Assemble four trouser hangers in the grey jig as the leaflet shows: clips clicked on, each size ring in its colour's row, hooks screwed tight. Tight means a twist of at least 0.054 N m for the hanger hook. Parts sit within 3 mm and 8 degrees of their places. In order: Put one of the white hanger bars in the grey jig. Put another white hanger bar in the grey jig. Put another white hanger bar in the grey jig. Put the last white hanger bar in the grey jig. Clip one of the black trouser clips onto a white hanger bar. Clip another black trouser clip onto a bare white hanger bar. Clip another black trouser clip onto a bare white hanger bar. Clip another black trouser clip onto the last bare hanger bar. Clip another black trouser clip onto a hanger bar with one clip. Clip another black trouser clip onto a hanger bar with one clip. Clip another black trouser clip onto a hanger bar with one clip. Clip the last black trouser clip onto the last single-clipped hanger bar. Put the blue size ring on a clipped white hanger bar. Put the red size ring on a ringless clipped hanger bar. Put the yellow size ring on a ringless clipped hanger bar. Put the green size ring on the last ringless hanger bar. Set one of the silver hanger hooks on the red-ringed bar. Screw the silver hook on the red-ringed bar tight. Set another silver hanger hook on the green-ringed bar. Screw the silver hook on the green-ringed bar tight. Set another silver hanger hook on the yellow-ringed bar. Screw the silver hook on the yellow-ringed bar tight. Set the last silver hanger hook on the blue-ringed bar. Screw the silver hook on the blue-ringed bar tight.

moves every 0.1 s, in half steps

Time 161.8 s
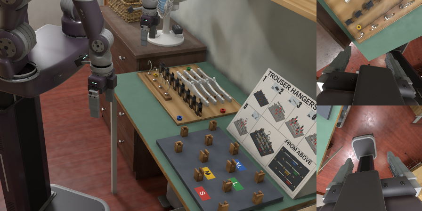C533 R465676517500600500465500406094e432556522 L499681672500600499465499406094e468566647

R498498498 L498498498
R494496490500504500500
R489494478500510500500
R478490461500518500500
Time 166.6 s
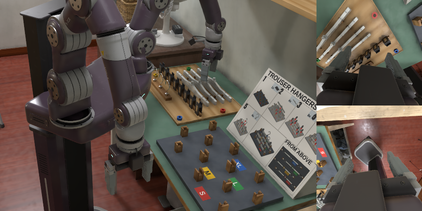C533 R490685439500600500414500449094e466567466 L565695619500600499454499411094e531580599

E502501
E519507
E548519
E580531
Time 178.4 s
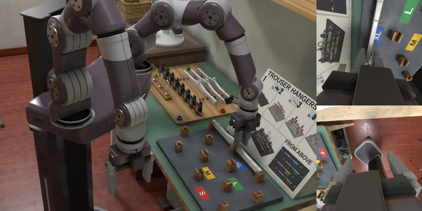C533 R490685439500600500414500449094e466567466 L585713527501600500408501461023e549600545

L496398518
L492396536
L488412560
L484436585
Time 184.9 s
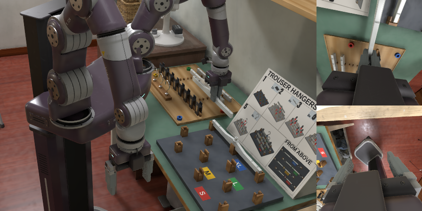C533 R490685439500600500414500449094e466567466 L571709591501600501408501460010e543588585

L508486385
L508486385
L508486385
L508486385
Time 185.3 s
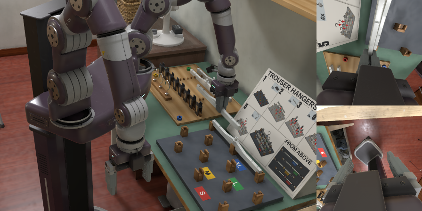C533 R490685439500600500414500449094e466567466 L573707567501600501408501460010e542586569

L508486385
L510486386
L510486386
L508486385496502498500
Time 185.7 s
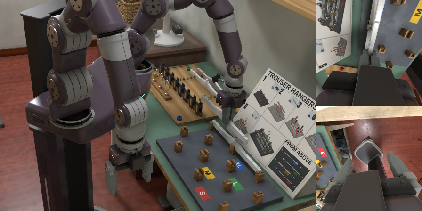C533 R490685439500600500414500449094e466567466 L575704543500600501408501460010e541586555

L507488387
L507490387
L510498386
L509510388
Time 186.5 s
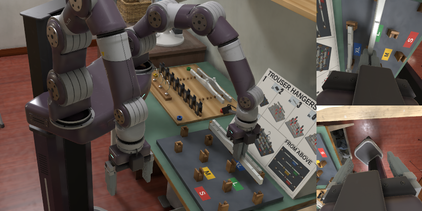C533 R490685439500600500414500449094e466567466 L578711502501600500408501461010e542601531

L497522497
hold
L499500502
hold
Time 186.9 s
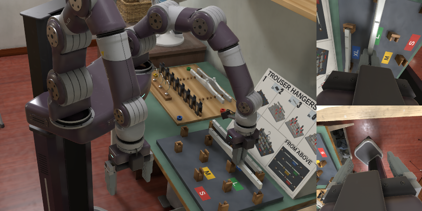C533 R490685439500600500414500449094e466567466 L578714502501600499408501461010e543603530

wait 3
L500498504
hold
L499498502
hold
hold
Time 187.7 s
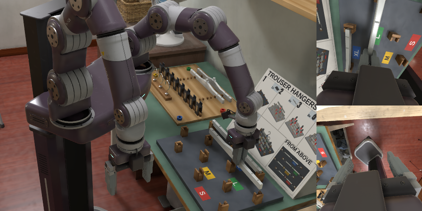C533 R490685439500600500414500449094e466567466 L578714502501600499408501461010e543603531

L497506501
L497512503
L498514504
L499512502
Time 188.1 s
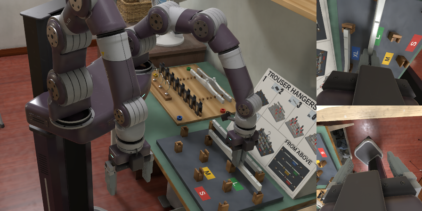C533 R490685439500600500414500449094e466567466 L578716502501600499408501461010e543604530

L499512502
L499514502
L499514502
L499512502
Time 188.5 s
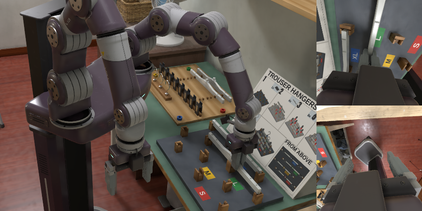C533 R490685439500600500414500449094e466567466 L578720502501600499408501461010e544607530

L497510501
L497506501
L499502502
hold
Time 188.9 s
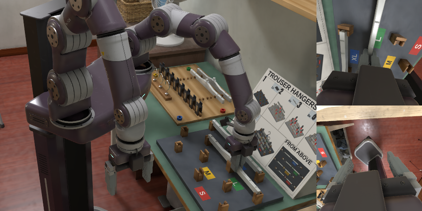C533 R490685439500600500414500449094e466567466 L578722502501600500408501461010e545608529

hold
hold
L499498502500500500515
L499498502500500500513
hold
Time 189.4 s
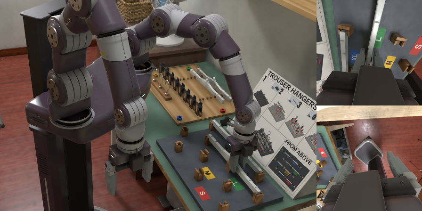C533 R490685439500600500414500449094e466567466 L578722502501600500408501461024e545608529

hold
L497488501
L497470501
L499446502
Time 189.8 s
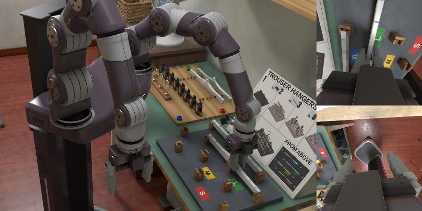C533 R490685439500600500414500449094e466567466 L578719502501600500408501461023e544606530

L499422506
L498406514
L498400530
L497408551
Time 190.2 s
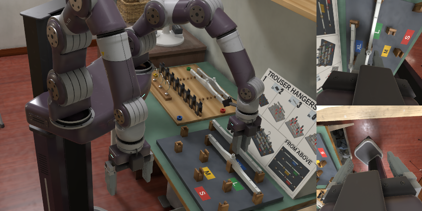C533 R490685439500600500414500449094e466567466 L578701505501600499408501461023e539593535

L497426575
L497452595
L496478606
L496500610
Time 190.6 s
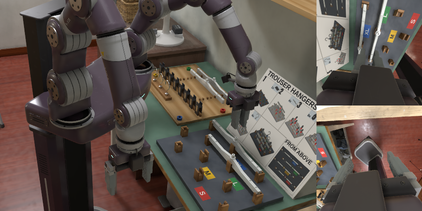C533 R490685439500600500414500449094e466567466 L578690523501600499408501461023e535582548

L496514610
L494520611
L494520609
L494522609
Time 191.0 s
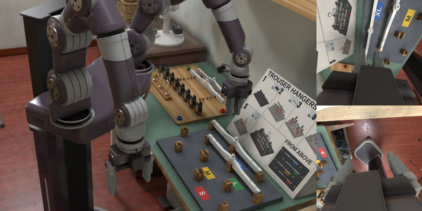C533 R490685439500600500414500449094e466567466 L577693546501600499408500461023e536580559

L494522611
L494522611
L494522609
L494524609
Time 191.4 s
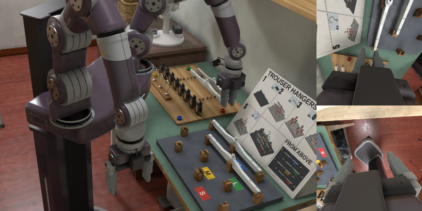C533 R490685439500600500414500449094e466567466 L577698568501600498408500461023e539582571

L495522612
L495522612
L494522609504498502500
L493522609
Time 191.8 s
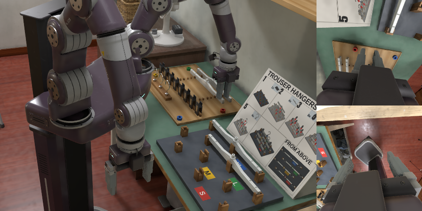C533 R490685439500600500414500449094e466567466 L577702588501600498408500461023e541585585

L494522609
L494522611
L494522611
L494522609
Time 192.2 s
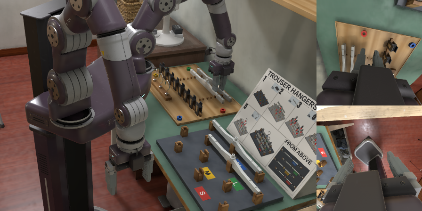C533 R490685439500600500414500449094e466567466 L576708614500600499408500460023e542591599

L494522609
L494520609
L493520609
L493524607
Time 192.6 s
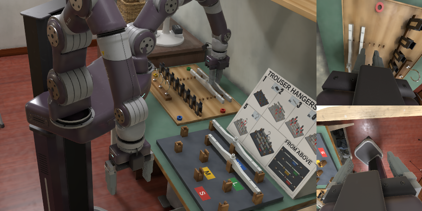C533 R490685439500600500414500449094e466567466 L576712637500600499408500461023e541600613

L494528600
L494528581
L496528549
L496520523
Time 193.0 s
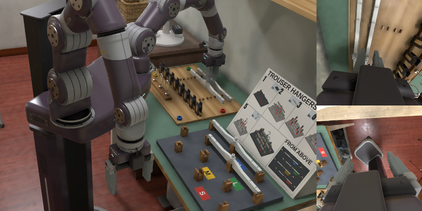C533 R490685440500600500414500449094e466567466 L575718653500600499408500460023e541609622

L499508508
hold
hold
hold
hold
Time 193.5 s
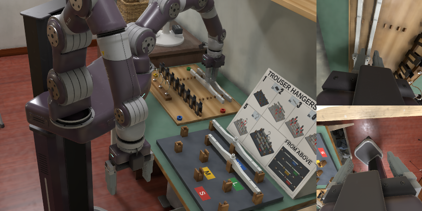C533 R490685439500600500414500449094e466567466 L575720655500600500408500460023e541611623

hold
L497498497
hold
hold
hold
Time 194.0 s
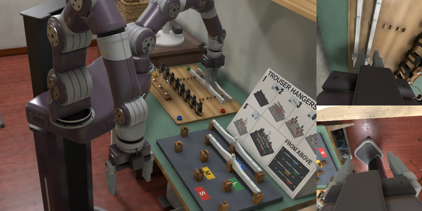C533 R490685439500600500414500449094e466567466 L575720654500600500408500460023e541611623

L498512499
L498526499499500502500
L498534499
L498536499
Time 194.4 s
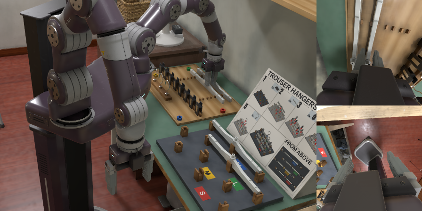C533 R490685439500600500414500449094e466567466 L575726654499600499408499460023e542615624

L496532498
L498524499
L498512499
L498504499
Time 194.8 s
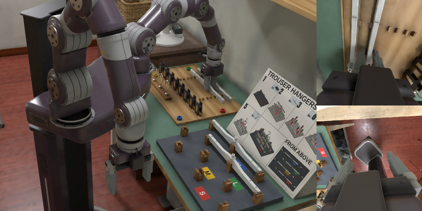C533 R490685439500600500414500449094e466567466 L575731654499600499408499460023e543620624

L498500499
L498498499501500498477
hold
L498498499
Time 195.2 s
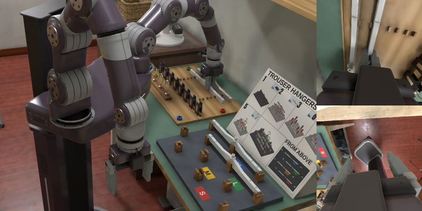C533 R490685439500600500414500449094e466567466 L575731654500600500408500460010e543619625

hold
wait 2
L499476497
L497454492
L493436466
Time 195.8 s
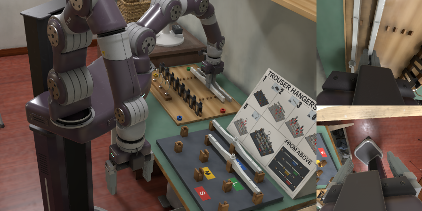C533 R491685440500600500414500449094e466567466 L575727654500600500408500460010e542615624

L490430434
L487442408
L484460394
L483476387
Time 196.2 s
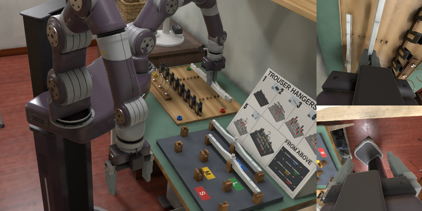C533 R490685439500600500414500449094e466567466 L573716639501600501408501460010e541600613

Re499500502 L484484385e508456442
L485486383
L485486383
L483488383
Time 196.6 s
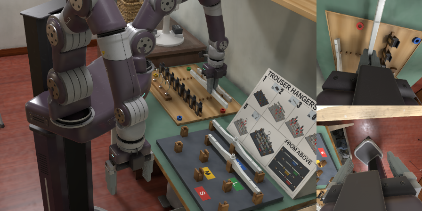C533 R490685439500600500414500449094e466567466 L569712613500600501408500460010e542591599

L482488384
L482488384
L484488385
L484490385
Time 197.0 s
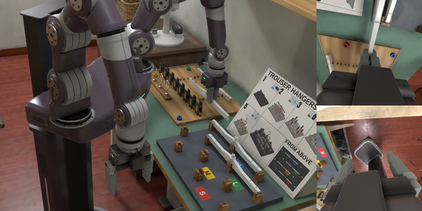C533 R490685439500600500414500449094e466567466 L566710588500600501408500460010e542587584

L485488383
L483488383
L480488384
L482488384
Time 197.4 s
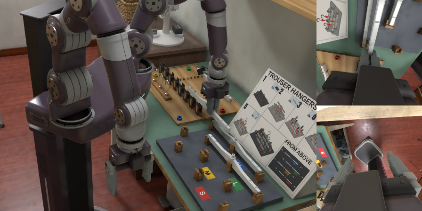C533 R490685439500600500414500449094e466567466 L563707564500600501408501460010e540584567

L482488384
L482488384
L484488385
L484494385
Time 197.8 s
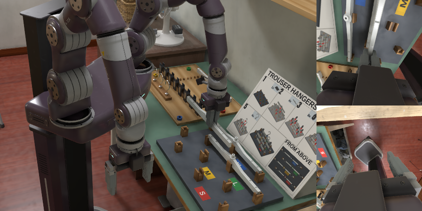C533 R490685439500600500414500449094e466567466 L559705540500600501408501460010e535583551

L483502387
L485518392
L486532406
L490540440
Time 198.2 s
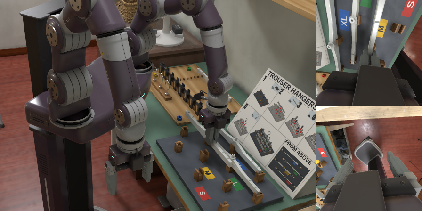C533 R490685439500600500414500449094e466567466 L556709518500600501408500460010e533588537

L494536473
L497520492
L498506499
hold
